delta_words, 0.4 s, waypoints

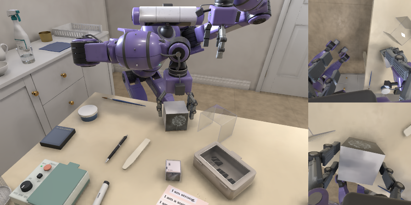R 80 456 617, 0 100 0, -100 0 -8, 103. L 242 266 766, 0 100 0, -5 0 -100, 124. Camera 1274, 0 55 83, 100 0 0

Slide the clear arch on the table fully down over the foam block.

R left 6 up 67 near 12 tipnear 3 cw 1 close 33 L left 1 down 4 near 6 ccw 1
